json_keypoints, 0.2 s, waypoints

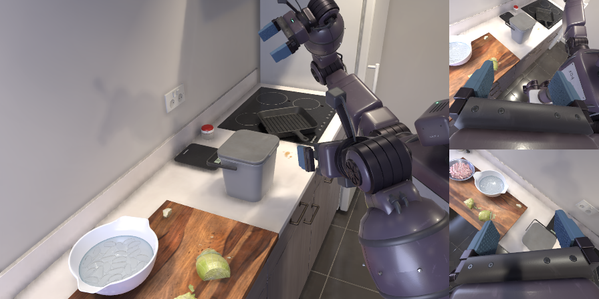R 369 -448 636, 82 -21 -53, -3 -94 33, 94. L 475 75 592, -14 -89 -43, -99 14 1, 94. Camera 833 623 981, -24 -83 -51, -95 31 -5
{"right": {"points": [270.0, -422.9, 700.0, 370.4, -394.6, 617.8, 366.7, -502.2, 655.2]}, "left": {"points": [491.5, 182.2, 643.7, 418.9, 83.2, 593.0, 531.7, 66.8, 591.5]}}

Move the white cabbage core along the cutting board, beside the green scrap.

{"right": {"points": [297.6, -440.4, 676.1, 398.4, -413.6, 593.8, 390.3, -522.2, 627.5]}, "left": {"points": [491.8, 182.0, 643.6, 419.2, 82.9, 592.9, 532.0, 66.6, 591.4]}}
